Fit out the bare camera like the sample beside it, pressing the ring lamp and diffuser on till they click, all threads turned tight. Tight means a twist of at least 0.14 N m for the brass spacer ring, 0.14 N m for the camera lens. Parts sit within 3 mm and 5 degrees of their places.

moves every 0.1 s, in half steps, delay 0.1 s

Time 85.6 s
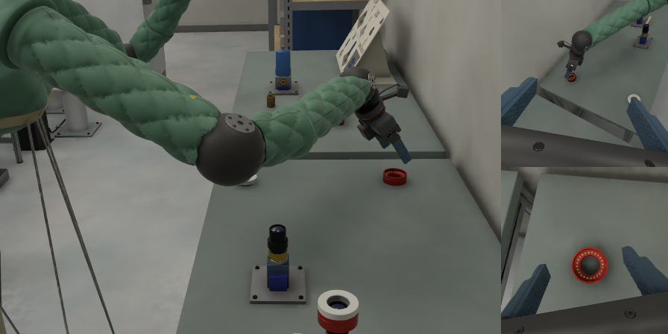C525 R583652585551584517531500405088e484596471 L498556657549548427413538467110e395624724

R499544496
R498534498
R498528500
R500520498
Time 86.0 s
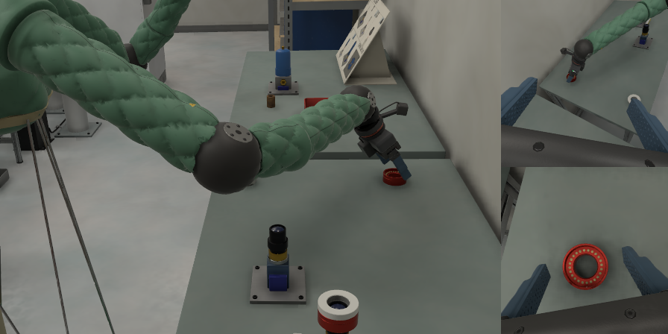C525 R584662585552584517531500405088e482600473 L498556656549549427413538467110e395624724

R498512498
R498504498
hold
hold
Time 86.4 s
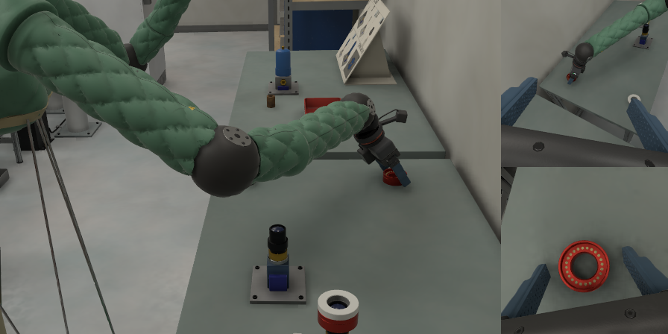C525 R584666585552584517531500405088e482602473 L498556657549548427413538467110e395624724

R498496498500500500460
R498496498500500500460
R498496498500500500460
R498496500502500500460
R498496500502500500460
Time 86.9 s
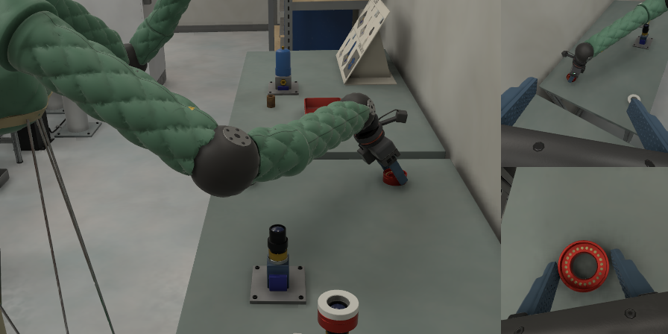C525 R584666585552584517531500405057e482602473 L498556657549548427413538467110e395624724

R498498498500500500490
R498494498500500500490
R497478496500500500490
R494462489500502500500e508484498
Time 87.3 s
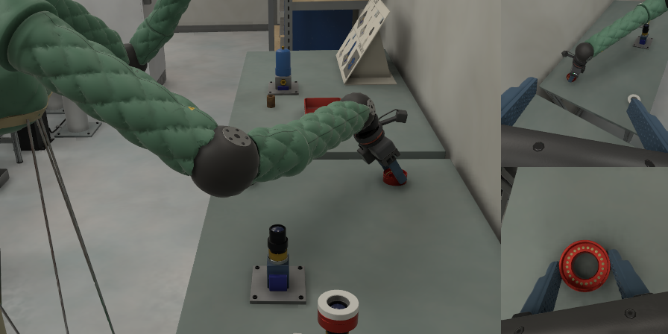C525 R583666585552584517531500405057e482602473 L498556657549548427413538467110e395624724

R477454468500504500500
R458454443500506502500
R443454422500510502500
R437456411500512502500
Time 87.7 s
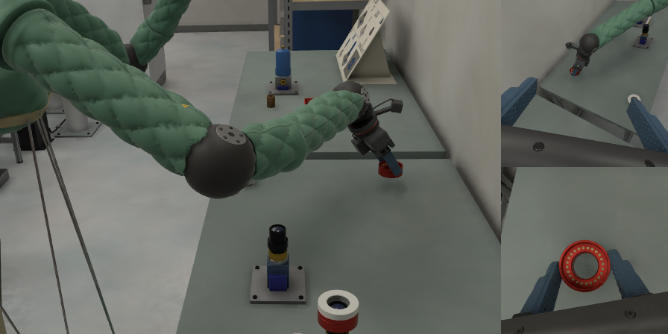C525 R575655574552584514526500403057e478597460 L498556657549548427413538467110e395624724

R433458406500514502500
R433460404500516502500e463474420
R431462402498516502500
R431462404498518502500
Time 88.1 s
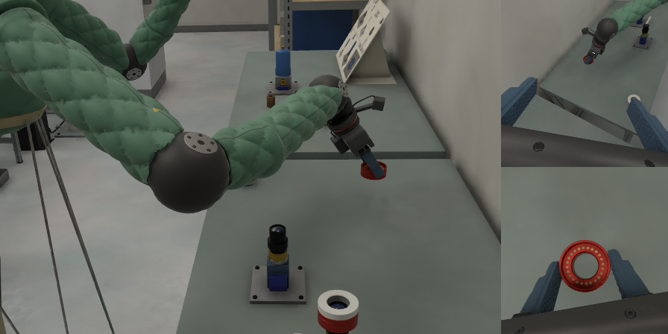C525 R563647556553584510517501401057e471593444 L498555656549548428413538467110e395624724

R429462402500518502500
R429464404500518502500
R428464400498520502500
R428466400498520500500e447454431
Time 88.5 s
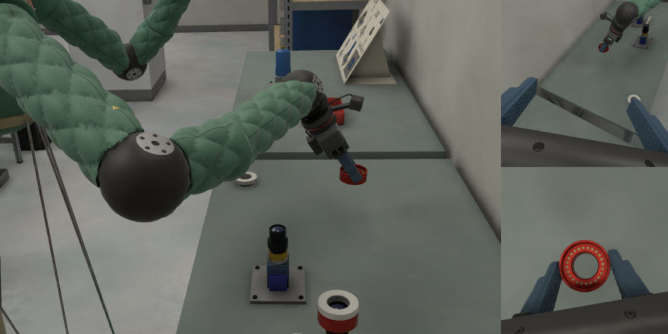C525 R548640535553585503503501400057e459585426 L498555656549549427413538467110e395624724

R428468400500520500500
R428468400500520500500
R429470404498518500500
R429470404498516500500
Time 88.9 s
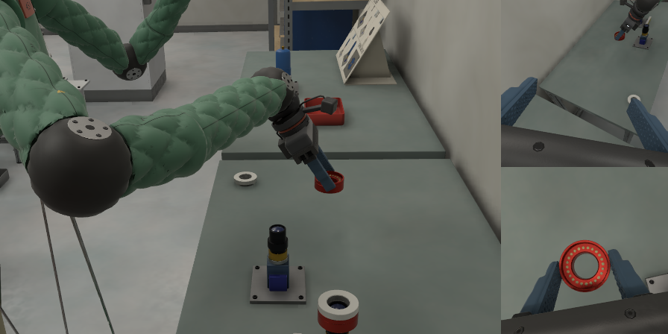C525 R532633514553585495489501401057e444573409 L498555656549549428413538467110e395624724

R429472402500516498500
R432476408500514498500
R438480417500512500500
R446484427500510500500
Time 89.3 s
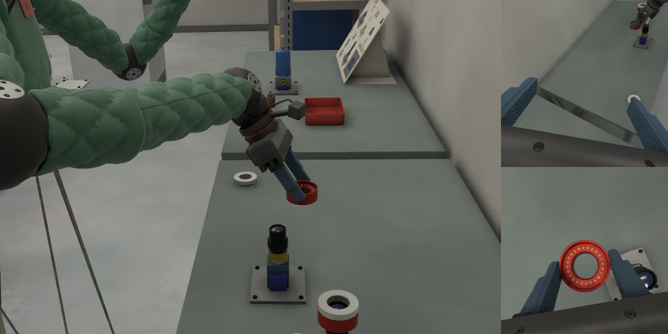C525 R517628493553584489478501402057e426557395 L498555656549549428413538467110e395625724

R455490438498508500500
R463496450498506500500
R473502467
R481506479
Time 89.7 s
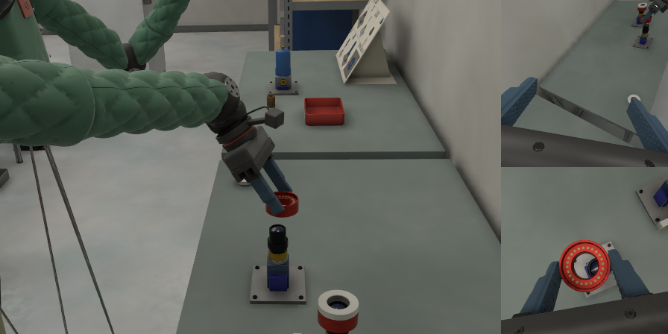C525 R508627480552584485473500404057e412542388 L498555656549549428413538467110e395625724

R490506490
hold
R498496500500502498500
hold
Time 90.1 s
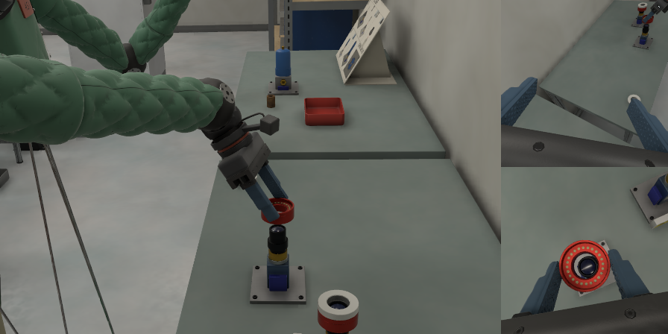C525 R507629479552584485472500404057e411541388 L498556656549549428413538467110e395625724

R496496501500500500500
hold
hold
hold
hold
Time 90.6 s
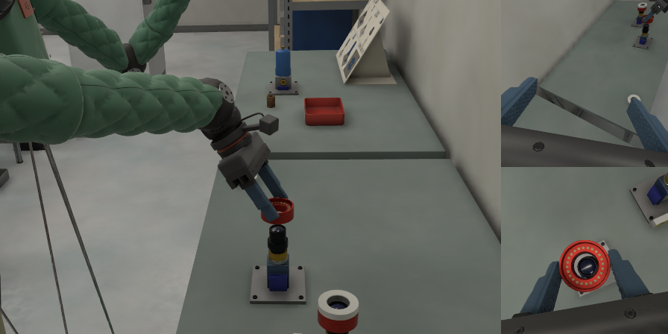C525 R507629479552584485472500404057e411541388 L498555656549549428413538467110e395625724

R498496502
R497496505
R497496505
hold
hold
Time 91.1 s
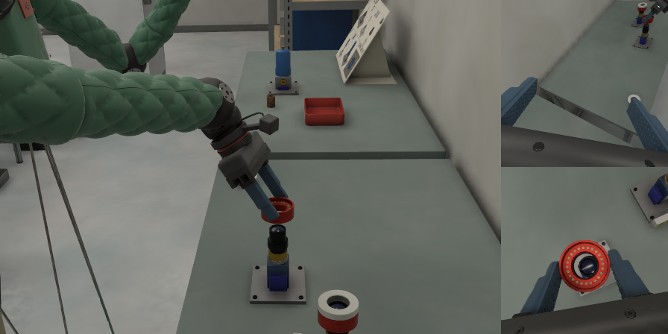C525 R507629479552584485472500404057e411541388 L498555656549549428413538467110e395625724

R496504501
R496512501
R498516502
R498518502
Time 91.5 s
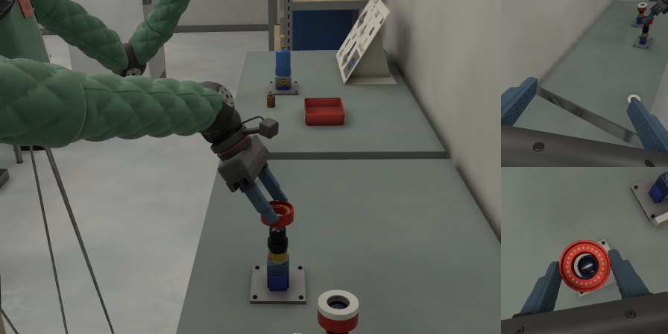C525 R507631479552584485472500404057e412542388 L498555656549549428413538467110e395625724

R496518503
R496516501
R496516501
R496516501
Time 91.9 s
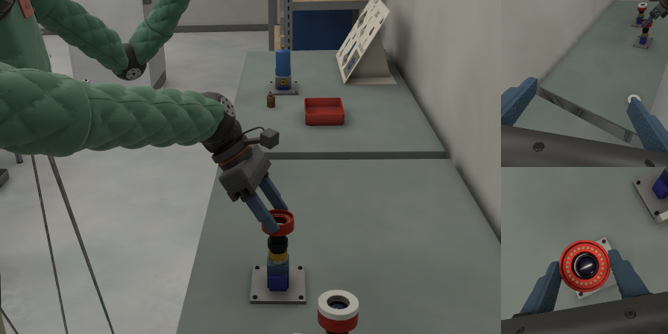C525 R507635479552584485472500404057e413544389 L498555656549549428413538467110e395625724

R496516501
R498514502
R498512502
R496512503
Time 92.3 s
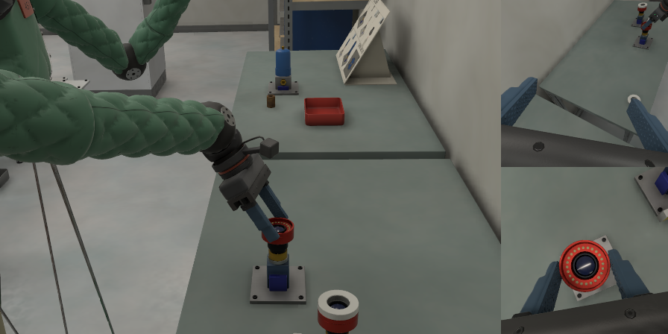C525 R507639479552584485472500404057e414546389 L498555656549549428413538467110e395625724

R496510503
R496510501
R496514501
R498518500
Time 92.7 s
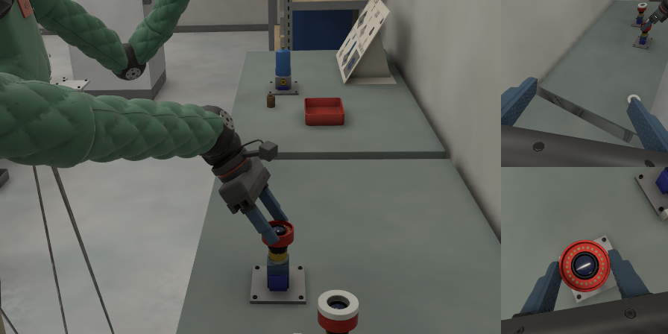C525 R507641479553583485472500404057e414547389 L498555656549549428413538467110e395624724

R498520502
R498520502
hold
hold
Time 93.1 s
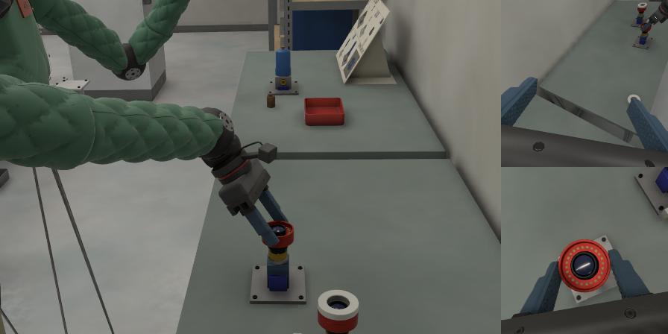C525 R507641479553583484472500404057e415547389 L498556656549549428413538467110e395624724

R496510503
R496504501
R496500503
R496496503
hold
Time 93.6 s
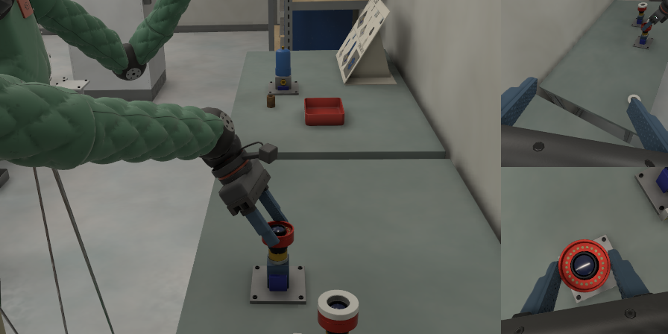C525 R507641479553584485472500404057e414547389 L499556656549549428413538467110e395625724

hold
hold
hold
R496496503500500500524
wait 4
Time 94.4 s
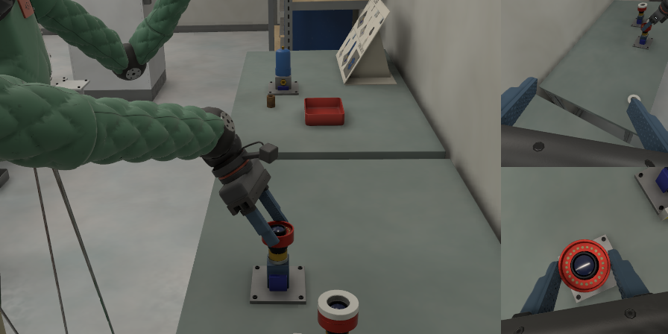C525 R507641479553584484472500404057e414547389 L498555656549549428413538467110e395624724

hold
hold
hold
hold
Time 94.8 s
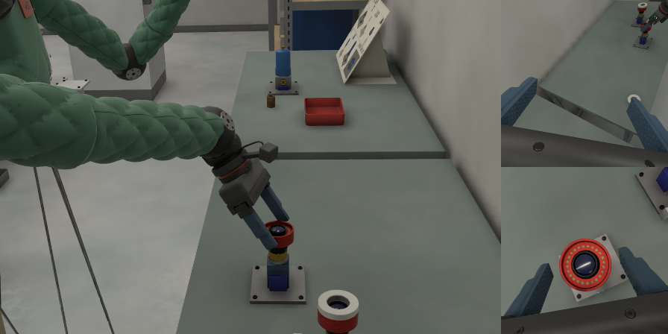C525 R507641479552584485472500404081e414547389 L498555656549549428413538467110e395624724

hold
R498478500500498500500
R496460509498496500500
R490462541498492502500
R486478579499488504500
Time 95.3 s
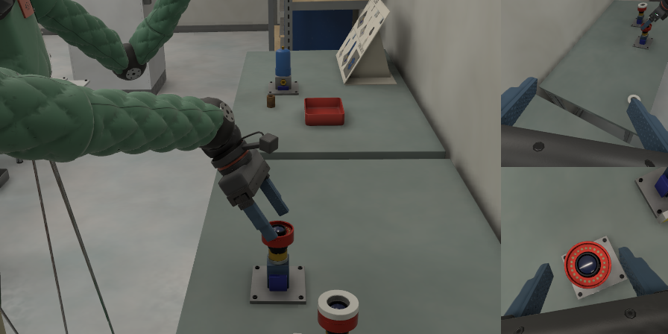C525 R506636481552584485474499403081e414545389 L498555656549549428413538467110e395624724

R483492606499484504500e561570530
R481500618499480506503e571576538
R481504624499474506500
R477510625499472506500
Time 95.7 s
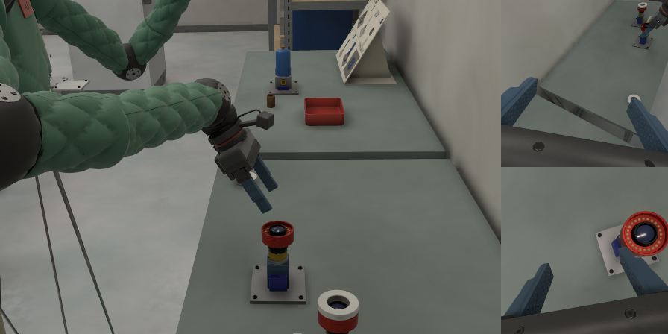C525 R503635504550586492487498401081e424557394 L498556656549549428413538467110e395624724

R477512625499470506500
R477512627499468506500e575580568
R477512625501468504500e572572571
R477512627503466504500e569570578
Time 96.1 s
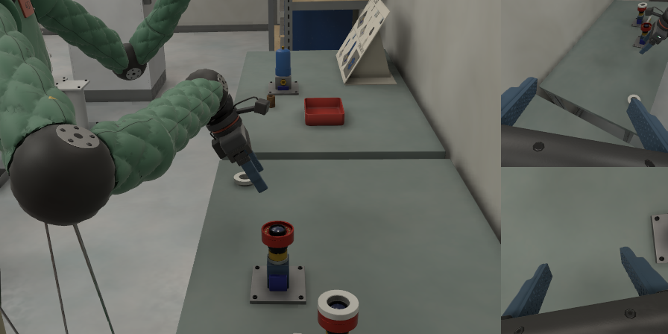C525 R499638531547588503511497401084e439575406 L498555656549549428413538467110e395624724

R479514625502468502503e566568582
R480512623502470502500
R477514625502470502500
R478512619502474500500
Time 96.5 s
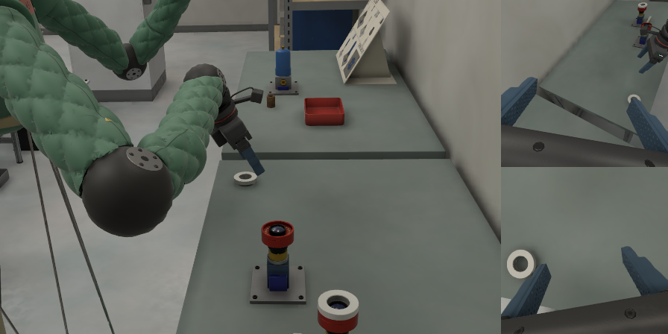C525 R495642558543589515534499406087e454589423 L498556656549549428413538467110e395624724

R479510608502478498500e551548588
R481508596502482500500e543538581
R485506577502488500500e532532567
R488504562502490500500e526526558
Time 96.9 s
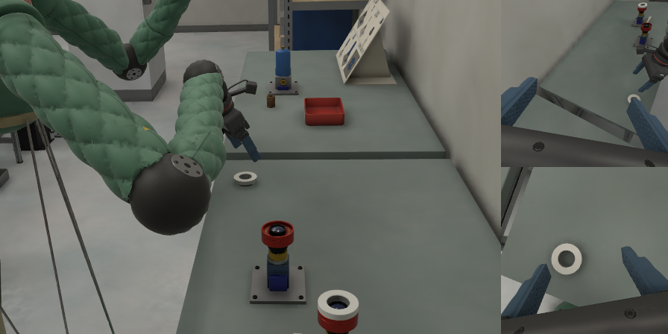C525 R492645583540589522549500413087e465602445 L498556656549549427413538467110e395624724

R491502545e520518545
R494500532502496500500
R495498515
R496498503
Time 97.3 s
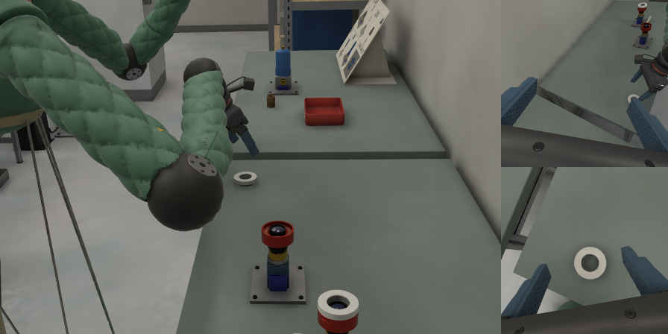C525 R491646590540588524552500414087e468604451 L498556657549548427413538467110e395624724

hold
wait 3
R497498496
hold
hold
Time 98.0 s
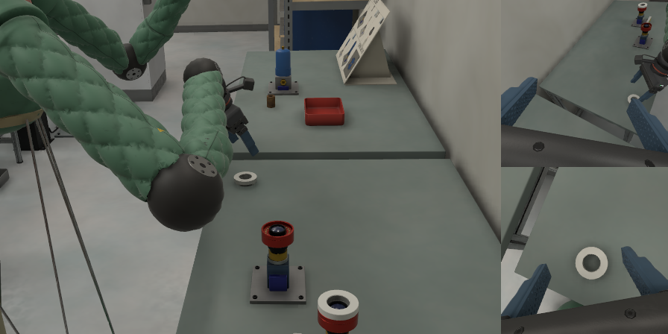C525 R491646590540588525552501415087e468604451 L498556657549548427413538467110e395624724

R500498498
hold
R498500500
R498514500
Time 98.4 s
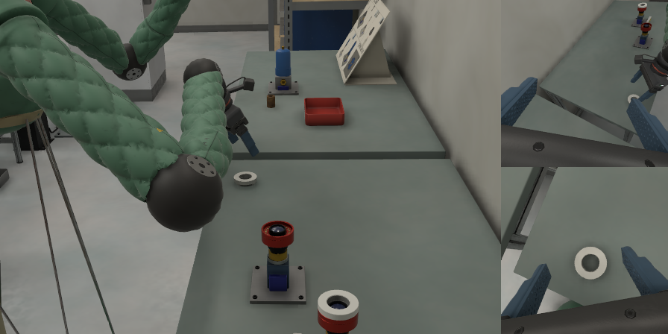C525 R491646590540588525552501415087e468604451 L498556656549548427413538467110e395624724

R500532498
R501546496500500498500
R502552498
R500548498
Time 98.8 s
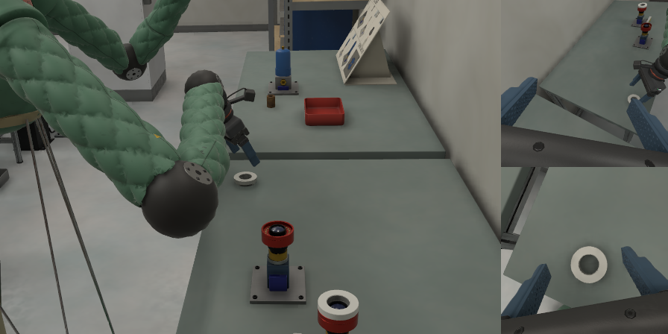C525 R491654590540588524552500415087e466607451 L498556657549548427413538467110e395624724

R500542498500500500500
R500534498e497508505
R500528498e501504504
R500520498
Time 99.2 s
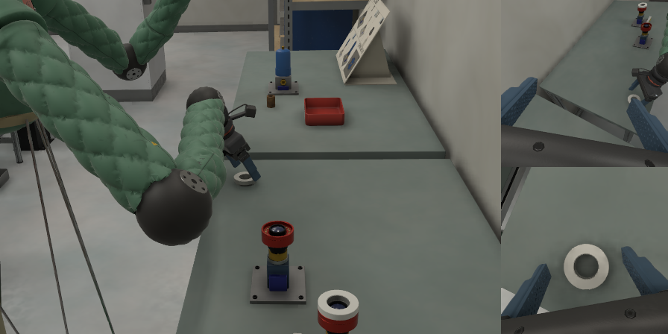C525 R491663590540588524552500415087e464610451 L498556656549548427413538467110e395624724

R498514498
hold
hold
hold
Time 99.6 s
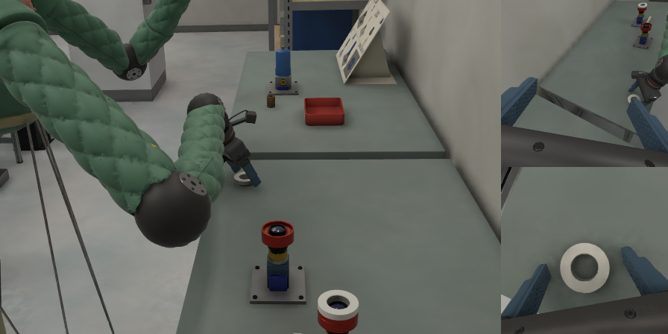C525 R491666590540588524552500415087e463611451 L498556656549548427413538467110e395624724

hold
R498498498500500500460
R498498498500500500460
R498498498500500500460
R500496498500500500460
R500496500500500500490
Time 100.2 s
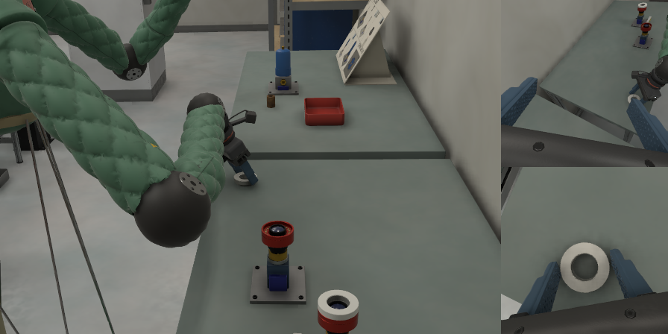C525 R491666590540588524552500415056e463611451 L498556656549548427413538467110e395624724

R498498500500500500490
R498494498500500500490
R499478494500502500500
R500460488500504500500
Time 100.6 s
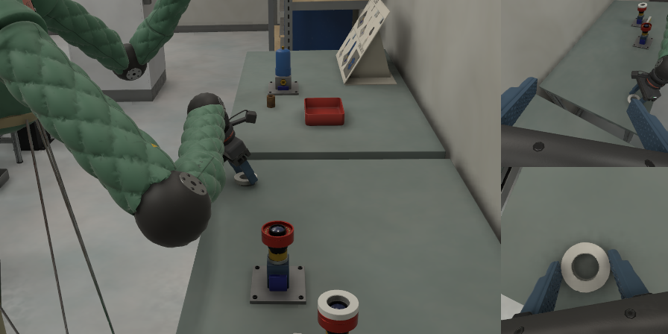C525 R491666590540588524552500415056e463611451 L498556657549548427413538467110e395624724

R504450458500508502500
R509448427500512502500
R514448399500518502500e478444423
R515448385498522502500e470436414
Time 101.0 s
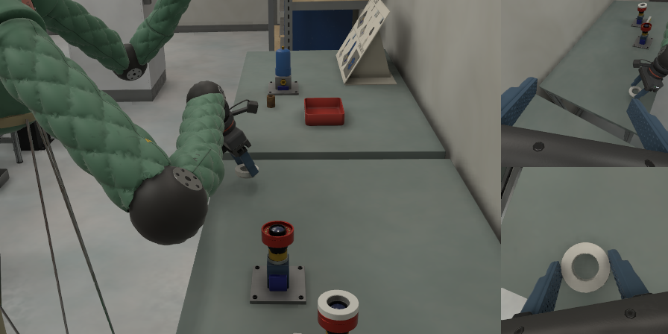C525 R493655578541589521545501411056e460602439 L498556657549548427413538467110e395624724

R518448378499526504500e464432414
R516454378499528504500e459434419
R518454380498530502500e455434421
R518456380498530500500e452430426
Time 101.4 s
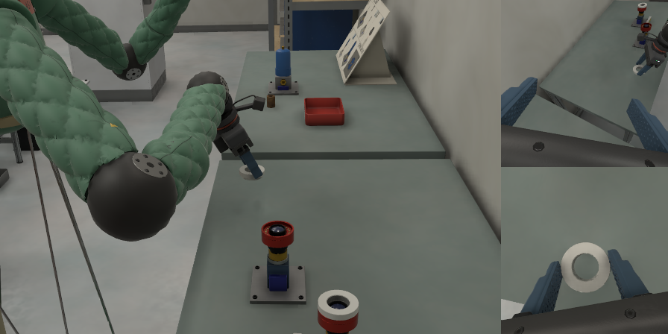C525 R496646555542590514529501404056e453590423 L498555656549549428413538467110e395624724

R517456376498532500500
R516458378498532500500
R517458376498532498500
R517460376498530498500
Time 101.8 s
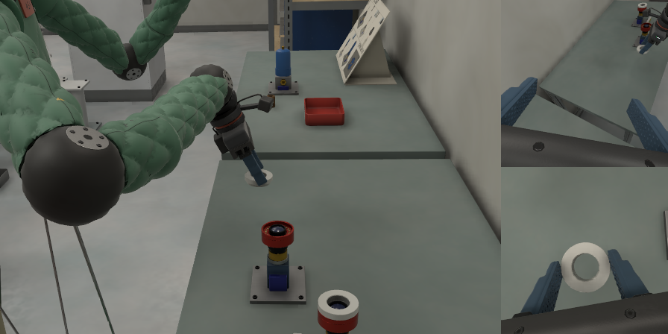C525 R500637528543590503506501400056e440574406 L498555656549549428413538467110e395624724

R517462376497528496500
R517468382499526496500
R516472389499522496500
R513476403500518498500
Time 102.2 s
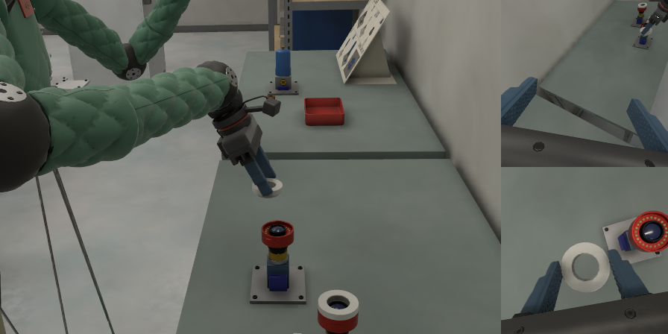C525 R504629501544589493484500401056e424556394 L498555656549549428413538467110e395624724

R510484420498514498500
R507492437498510498500
R507502454500506498500
R502506471500504498500
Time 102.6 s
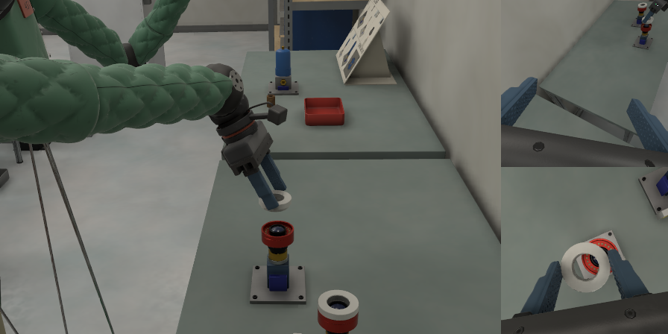C525 R507626483545589488474500403056e414543389 L498555656549549428413538467110e395624724

R499504486
hold
hold
hold
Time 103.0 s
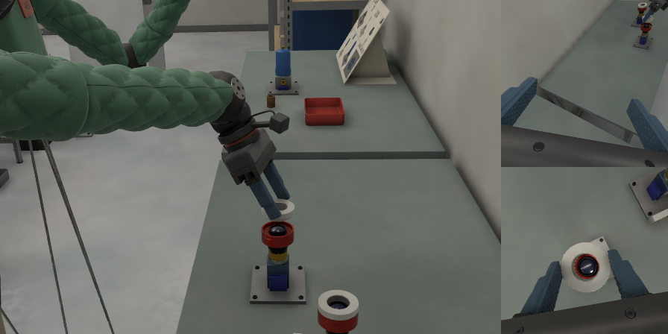C525 R508628478545588487472500404056e412541388 L498556656549549428413538467110e395624724

hold
hold
R497496505
hold
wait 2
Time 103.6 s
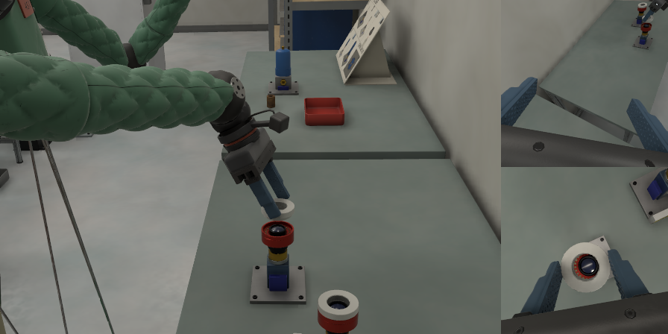C525 R508628479545588487472500404056e412541388 L498555656549549428413538467110e395624724

R496502503
R495510503502500500500
R496518503
R496520501
R496516501
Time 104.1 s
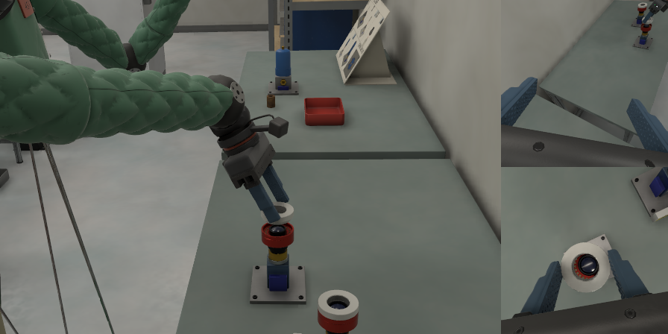C525 R507631479545588487472501404056e412542388 L498555656549549428413538467110e395624724

R498512500
R498510502
R496508503
R496506501
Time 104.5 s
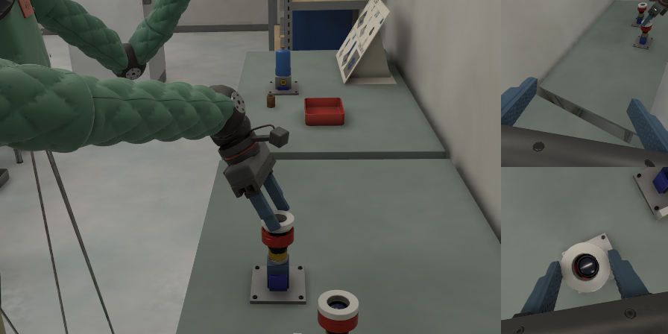C525 R507634479545588487472501404056e413544389 L498555656549549428413538467110e395624724

R496506501
R496508501
R496510503
R496508503
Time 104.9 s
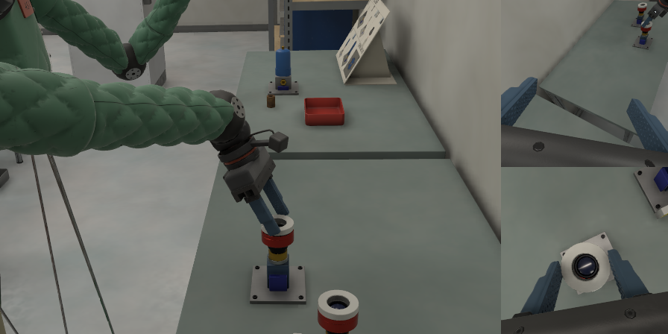C525 R507636479545588487472500404056e414545389 L498555656549549428413538467110e395624724

R498512502
R498516502
R498518502
hold
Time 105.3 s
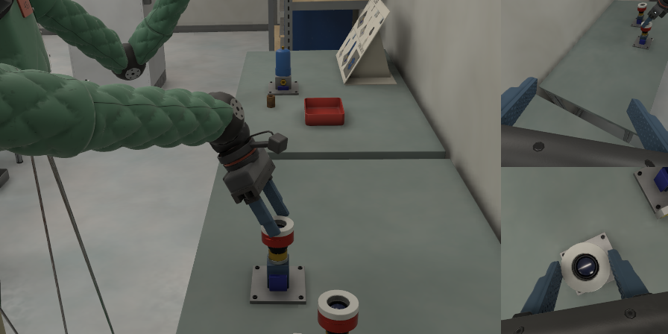C525 R507637479546588487472500404056e414545389 L498555656549549428413538467110e395624724

hold
R496510503
R496502503
R496496503
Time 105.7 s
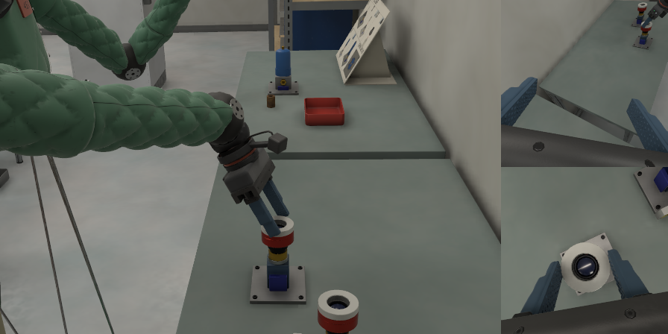C525 R507637479546588487472500404056e414545389 L498556656549549428413538467110e395624724

R496494503
R496492503
hold
hold
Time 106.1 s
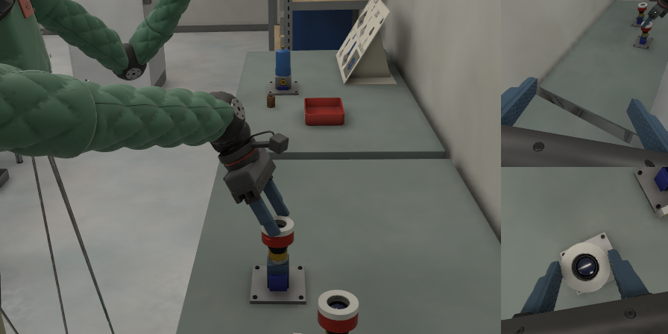C525 R507637479545588487472500404056e414545389 L498555656549549428413538467110e395624724

hold
R496496503
hold
hold
hold
R498496500500500500500
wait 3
R498496502500500500524
hold
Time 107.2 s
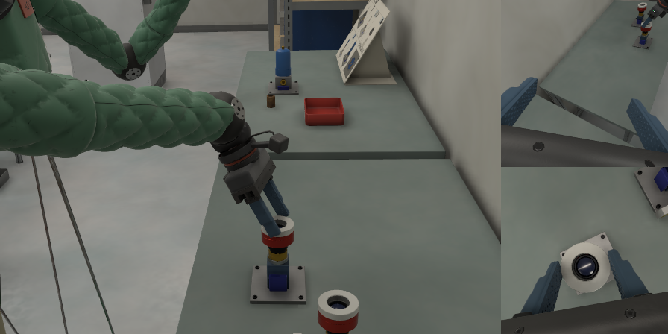C525 R507637479545588487472500404056e414545389 L498555656549549428413538467110e395624724

hold
R496498501
hold
R496486499
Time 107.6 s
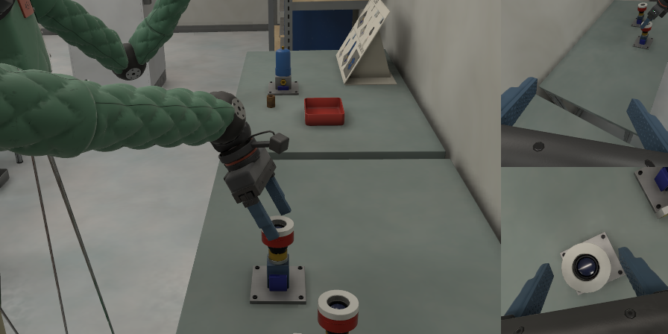C525 R507637479545588487472500404080e414545389 L498555656549549428413538467110e395624724

R496466499
R493448487498500500500
R491440467496500501500
R487436446494502499500
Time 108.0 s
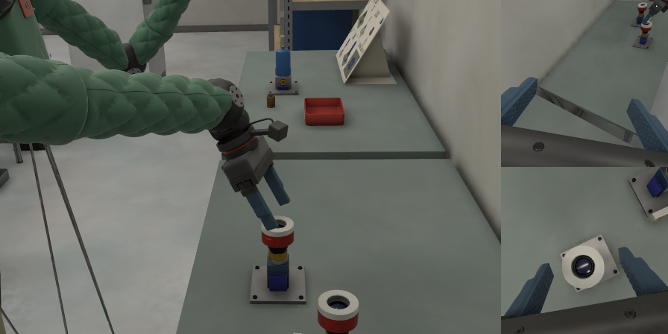C525 R507629477545588486472499404080e411541388 L498556656549549428413538467110e395624724

R483434430492502500500
R485438428492502500500
R486446433492502500500
R486456444494502499500
